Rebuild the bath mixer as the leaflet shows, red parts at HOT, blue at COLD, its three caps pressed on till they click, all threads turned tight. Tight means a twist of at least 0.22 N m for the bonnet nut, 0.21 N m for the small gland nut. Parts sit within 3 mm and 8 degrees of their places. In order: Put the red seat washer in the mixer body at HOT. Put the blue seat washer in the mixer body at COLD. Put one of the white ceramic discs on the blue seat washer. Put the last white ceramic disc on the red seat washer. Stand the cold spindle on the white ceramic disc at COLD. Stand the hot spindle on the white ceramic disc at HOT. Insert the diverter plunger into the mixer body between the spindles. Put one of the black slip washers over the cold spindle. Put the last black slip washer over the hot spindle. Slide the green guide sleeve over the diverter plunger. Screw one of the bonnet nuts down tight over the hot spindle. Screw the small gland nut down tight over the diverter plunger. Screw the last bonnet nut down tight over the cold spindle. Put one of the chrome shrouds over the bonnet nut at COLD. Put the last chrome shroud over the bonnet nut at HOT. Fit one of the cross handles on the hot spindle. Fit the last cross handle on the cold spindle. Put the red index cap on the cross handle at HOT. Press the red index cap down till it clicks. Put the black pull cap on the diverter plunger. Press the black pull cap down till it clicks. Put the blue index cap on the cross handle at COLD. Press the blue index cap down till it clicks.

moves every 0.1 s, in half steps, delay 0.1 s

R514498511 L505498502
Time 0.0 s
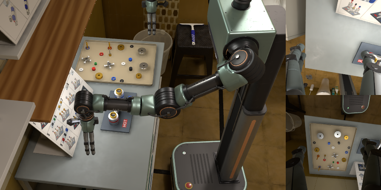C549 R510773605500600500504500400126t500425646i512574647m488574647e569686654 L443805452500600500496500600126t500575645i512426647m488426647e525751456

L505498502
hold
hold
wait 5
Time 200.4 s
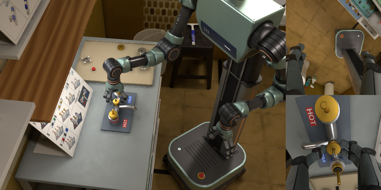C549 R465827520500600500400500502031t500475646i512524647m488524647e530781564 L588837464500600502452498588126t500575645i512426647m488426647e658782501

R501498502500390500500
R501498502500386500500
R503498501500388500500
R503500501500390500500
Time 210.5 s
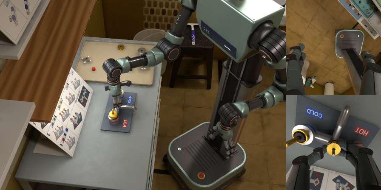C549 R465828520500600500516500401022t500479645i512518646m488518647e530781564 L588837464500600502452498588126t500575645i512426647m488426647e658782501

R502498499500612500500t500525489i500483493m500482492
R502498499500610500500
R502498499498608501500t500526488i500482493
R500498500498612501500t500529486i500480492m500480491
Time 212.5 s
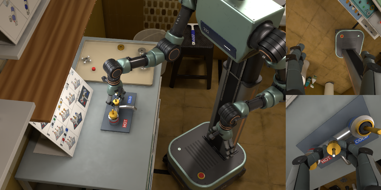C549 R465828520500600500571500571021t500480645i512518646m488518646e531781564 L588837463500600502452498588126t500575645i512426647m488426647e658782501

Rt500527488i500480492m500480492
Rt500528487i500479491m500479491
Rt500523490i500483493m500483493
Rt500508497i500494498m500494498
R503496501500496500500t500499500i500501500m500501500
R503498501500486500500t500498500i500502500m500502500
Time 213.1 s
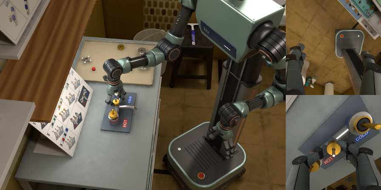C549 R465828520499600500572500570024t500478645i512519646m488519646e531781564 L588837464500600502452498588126t500575645i512426647m488426647e658782501

R503498501500470500500t500497500i500503500m500503500
R503498501500438500500i500503500m500503500
R501498502500406500500
R501498502500392500500
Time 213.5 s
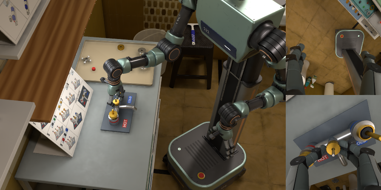C549 R465828520500600500544500590029t500475645i512522647m488522646e531781564 L588837464500600502452498588126t500575645i512426647m488426647e658782501

R501498502500388500500i500502500m500501500
R501498502500388500500m500501500
R501498502500388500500m500501500
R503498501500388500500m500501500
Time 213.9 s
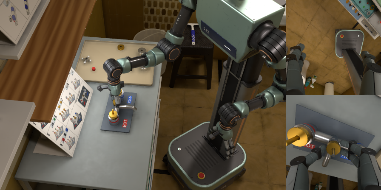C549 R465828520500600500463500593031t500475645i512524647m488523646e531781564 L588837464500600502452498588126t500575645i512426647m488426647e658782501

R503498501500388500500
R503498501500386500500
R501498502500386500500
R501498502500390500500
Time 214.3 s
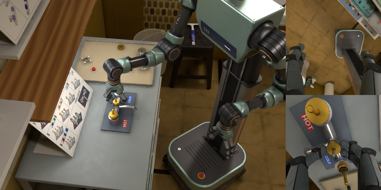C549 R465828520500600500403500524032t500475645i512524647m488524646e531781564 L588837464500600502452498588126t500575645i512426647m488426647e658782501

R501498502500390500500
R501498502500388500500
R501498502500388500500
R502498499500386500500
